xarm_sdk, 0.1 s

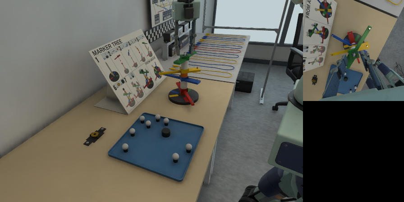R 509 -225 234, 0 -1 -100, -70 -71 0, 45. Base. Camera 97 516 491, 54 -66 -51, -79 -61 -5
arm.set_servo_cartesian([509.1, -224.8, 234.0, 179.8, -0.5, -44.7])
arm.set_gripper_position(275)
base.move(0.0, 0.0, 0.0)

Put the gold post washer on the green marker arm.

arm.set_servo_cartesian([513.8, -208.7, 252.0, 179.6, -0.5, -42.6])
base.move(-0.2, 0.1, 0.0)
